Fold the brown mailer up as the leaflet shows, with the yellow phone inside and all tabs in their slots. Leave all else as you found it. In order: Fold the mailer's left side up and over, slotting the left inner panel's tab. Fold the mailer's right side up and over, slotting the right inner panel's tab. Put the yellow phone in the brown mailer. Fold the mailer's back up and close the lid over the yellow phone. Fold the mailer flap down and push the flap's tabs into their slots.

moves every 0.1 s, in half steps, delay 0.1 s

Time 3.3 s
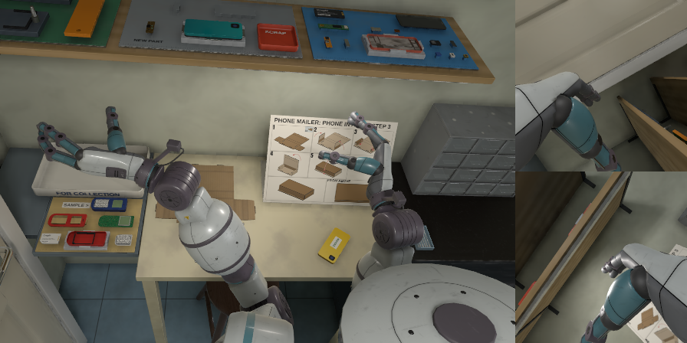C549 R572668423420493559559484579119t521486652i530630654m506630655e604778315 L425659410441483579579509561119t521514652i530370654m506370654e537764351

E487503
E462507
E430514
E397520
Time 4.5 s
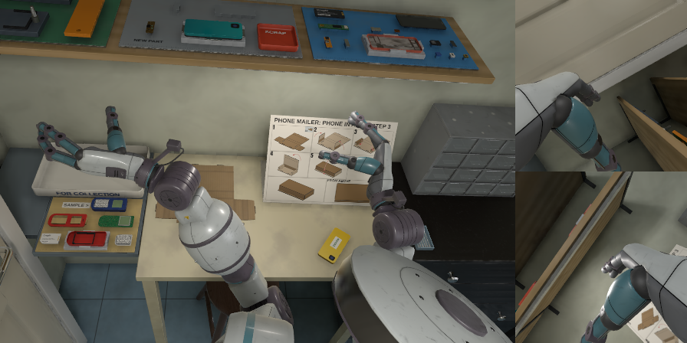C549 R572667423420493559559484579119t521486652i530630654m506630655e604778315 L425659410441483579579509561119t521514652i530370654m506370654e537764352

hold
hold
hold
hold
hold
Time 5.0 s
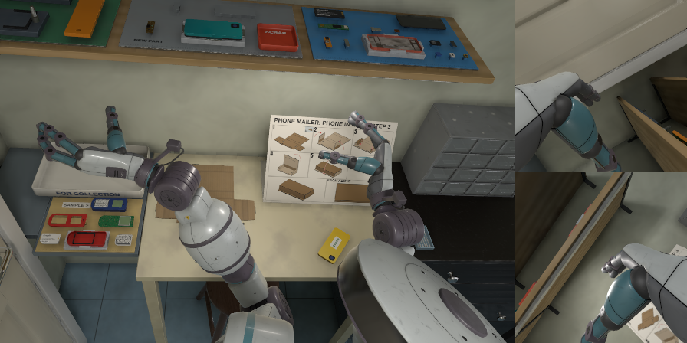C549 R572667423420493559559484579119t521486652i530630654m506630655e604778315 L425659410441483579579509561119t521514652i530370654m506370654e537764352

hold
E507501
E527503
E559506
E593510
E622513
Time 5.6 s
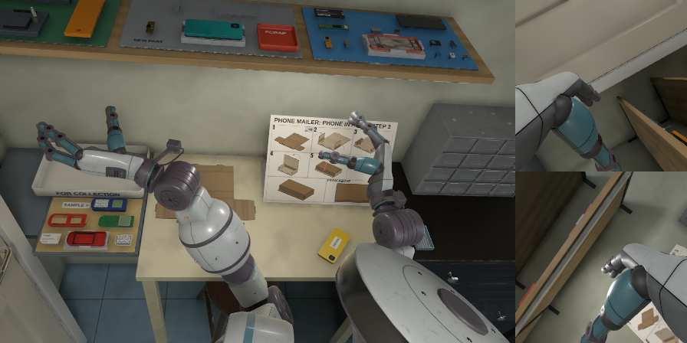C549 R572667423420493559559484579119t521486652i530630654m506630655e604778315 L425659410441483579579509561119t521514652i530370654m506370654e537764352

E640515
E647516
E642515
E624513
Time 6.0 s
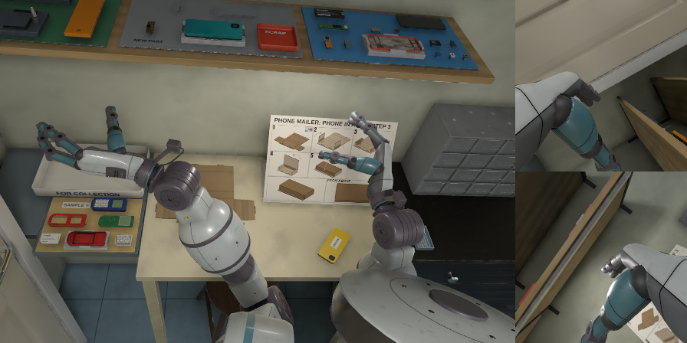C549 R572667423420493559559484579119t521486652i530630654m506630655e604778315 L425659410441483579579509561119t521514652i530370654m506370654e537764352

E595510
E559507
hold
hold
